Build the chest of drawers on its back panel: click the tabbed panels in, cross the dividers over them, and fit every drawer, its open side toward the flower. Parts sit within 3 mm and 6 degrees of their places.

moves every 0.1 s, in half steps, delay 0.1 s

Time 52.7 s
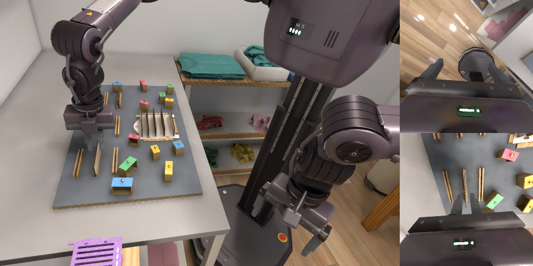C538 R444618371500600500597500523018e468520436 L560612317500600500426500567110e626519296

hold
R501498501
hold
hold
R500506503
R500516503
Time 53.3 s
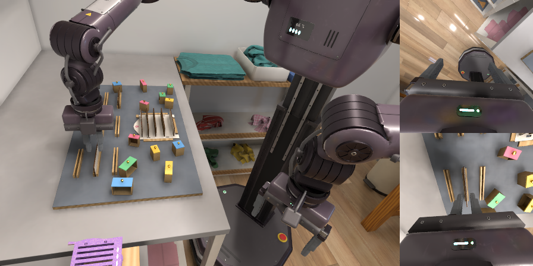C538 R444618370500600500597500523018e468520435 L560612317500600500426500567110e626519296

R500530503
R500540503
R501534501
R501520501500500500482
R503510503
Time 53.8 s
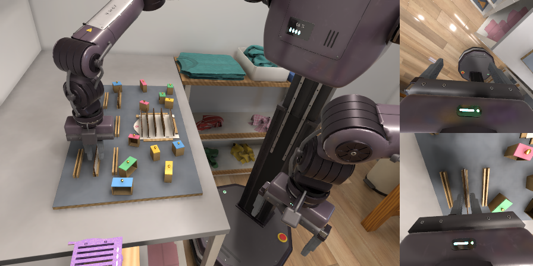C538 R444627371500600500597500523018e469524433 L560612317500600500426500567110e626519296

hold
hold
R501498501
hold
hold
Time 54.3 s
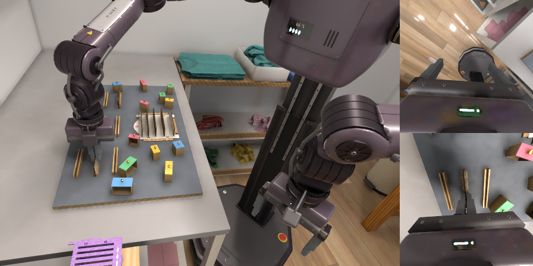C538 R444628371500600500597500523002e469525432 L560612317500600500426500567110e626519296

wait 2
R501474501e499484499
R501448501e495472503
R501430501e493468505
R504428504
R512452511500490500500
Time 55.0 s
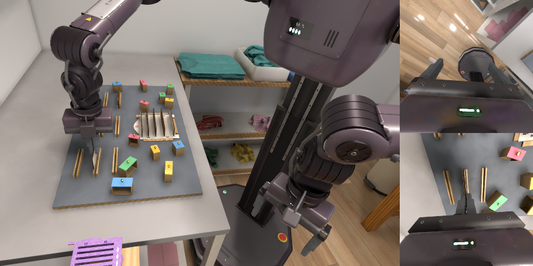C538 R444618371500600500597500523002e468520435 L560612317500600500426500567110e626519296

R524482521500476500500
R542496540500454500500
R562498557501434499500
R578500572501418499500
R587500580500406500500
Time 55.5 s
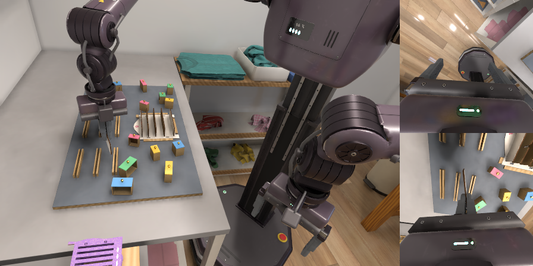C538 R455612381500600500579500561002e467515451 L560612317500600500426500567110e626519296

R591498581500402500500e507484573
R591498581501402499500
R584500574501410499500
R572500564501422499500
R552508546501442499500
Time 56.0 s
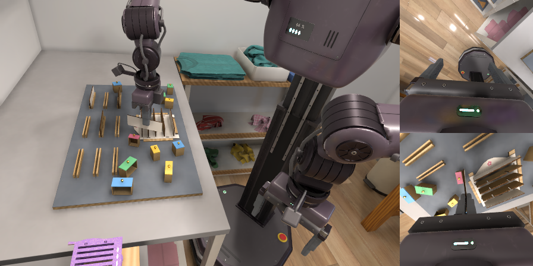C538 R478612402500600500502500600002e470513471 L560612317500600500426500567110e626519296

R534520531500464500500
R518534516500482500500
R507540504
R501534499
R500520500
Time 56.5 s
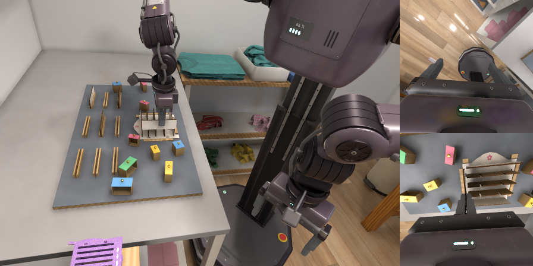C538 R485620408500600501477499597002e471516471 L560612317500600500426500567110e626519296

R501508501
hold
hold
hold
hold
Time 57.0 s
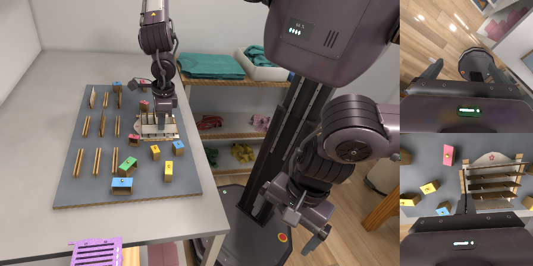C538 R485622408500600500477500597002e471516471 L560612317500600500426500567110e626519296

R501502501
R502504504
R500510506
R500514506
R502518504
R501520501
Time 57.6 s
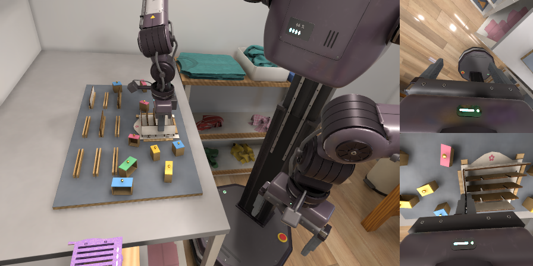C538 R484625409500600500477500597002e471517471 L560612317500600500426500567110e626519296

R501520501e496504486
R503516500e495500485
R504514501
R503516503
hold
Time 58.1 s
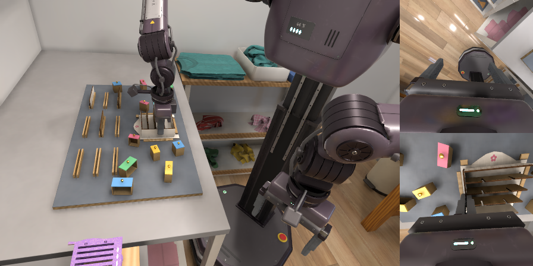C538 R484628409499600500477500597002e470517469 L560612317500600500426500567110e626519296

hold
hold
R503508503500500497510
R503502503
R504500501500500500500
hold
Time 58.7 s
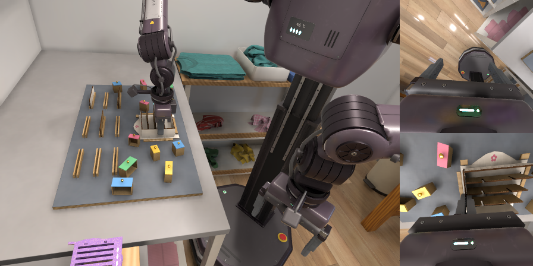C538 R484628409500600500477500597002e470517469 L560612317500600500426500567110e626519296

hold
hold
R501498501
hold
hold
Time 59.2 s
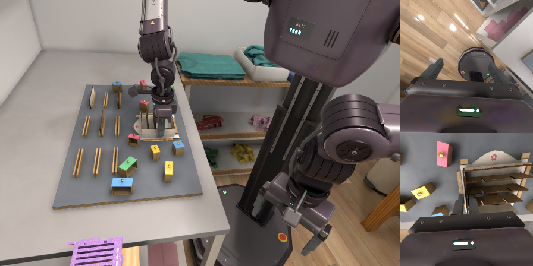C538 R484628409500600500477500597012e470517469 L560612317500600500426500567110e626519296

hold
R501476501
R500454503
R491446508500508500500
R474450517500518500506
R450470533500532500500
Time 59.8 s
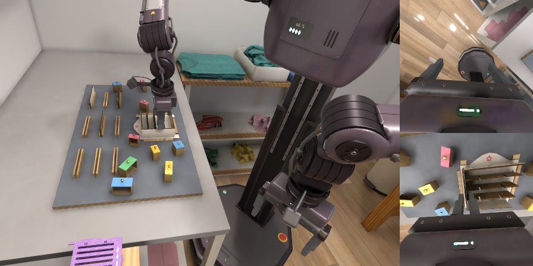C538 R483620410500600500480500598012e472515474 L560612317500600500426500567110e626519296

R425490548500546500500
R403498561500560500500
R391500569500568500500
R389500570500570500500
R389500570500570500500
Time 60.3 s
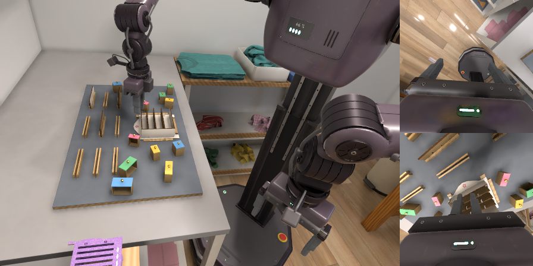C538 R460616423500600500528500596018e478513487 L560612317500600500426500567110e626519296

R388498569501570501500
R389498570501570501500
R391500569501570501500
R395502567501568501500e475500462
R410502556500556503500e473502458
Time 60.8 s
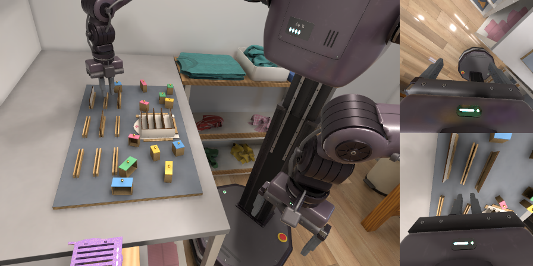C538 R429617443501600500582500557018e478513487 L560612317500600500426500567110e626519296

R427502543500544503500e478506456
R459502528501528501500
R481498512500514500500
hold
R503498503
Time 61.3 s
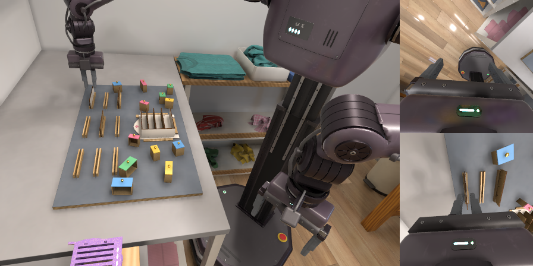C538 R411618453501600499597499523018e474514478 L559612317500600500426500567110e626519296

hold
hold
hold
R503506500
R503516500
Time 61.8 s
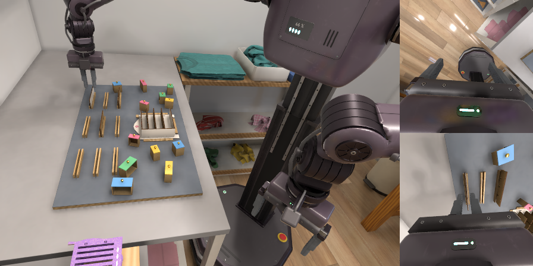C538 R411619454501600500597500523018e473515478 L560612317500600500426500567110e626519296

R504530501
R504538501
R501532501
R503520500500500503482
R504508501
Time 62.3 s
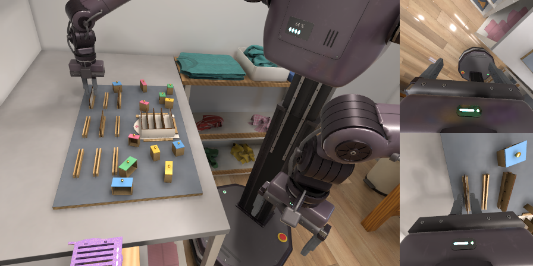C538 R411627454501600500597500523018e472518475 L559612317500600500426500567110e626519296

R503500500
R503498500500500500500
R503498500
hold
hold
hold
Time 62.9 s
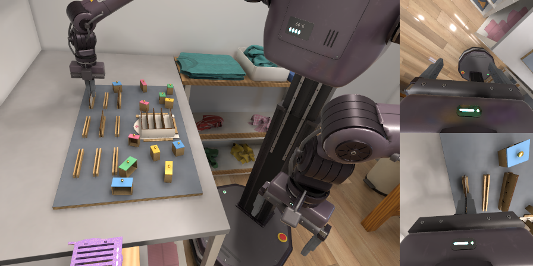C538 R412628454500600500597500523002e472518475 L560612317500600500426500567110e626519296

hold
R503474500
R503446500
R503428503
R507428501500502500500
R518452497500510500500
